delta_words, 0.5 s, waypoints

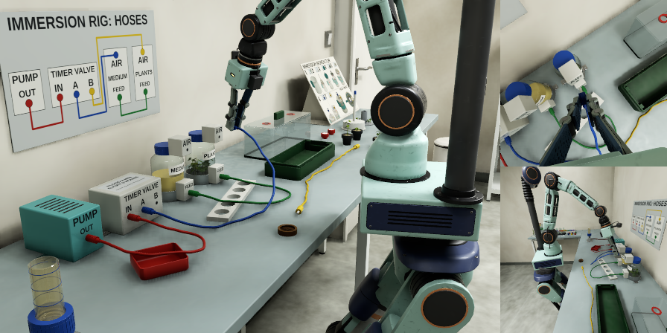R -49 300 1423, -24 93 28, 75 -1 66, 13. Base. Camera 495, 0 29 96, 100 1 0

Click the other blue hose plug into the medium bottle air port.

R left 41 down 6 near 107 ccw 16 close 13 B500500500
